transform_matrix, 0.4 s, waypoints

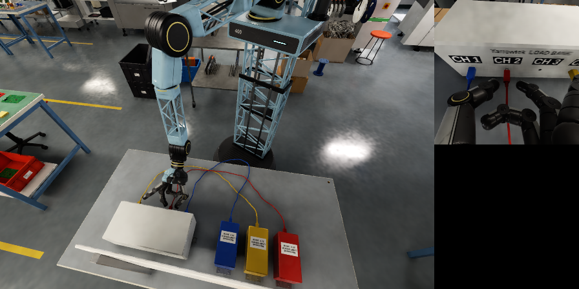R 836 55 856, 68 33 -65, 44 -90 0, 34, tips 0 -27 176, 30 127 155, 0 30 178, -30 -25 119. Base. Camera 947 441 1712, -48 -40 -78, -62 78 -2
matrix: 0.586 0.441 0.680 0.836 0.289 -0.898 0.333 0.055 0.757 0.001 -0.653 0.856; gripper: 0.034; thumb: 0.000 -0.027 0.176; index: 0.030 0.127 0.155; middle: 0.000 0.030 0.178; ring: -0.030 -0.025 0.119
base: 0.000 0.000 0.000

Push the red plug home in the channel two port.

matrix: 0.578 0.464 0.671 0.833 0.304 -0.886 0.351 0.053 0.757 0.001 -0.653 0.854; gripper: 0.038; thumb: 0.000 -0.031 0.176; index: 0.030 0.127 0.154; middle: 0.000 0.031 0.178
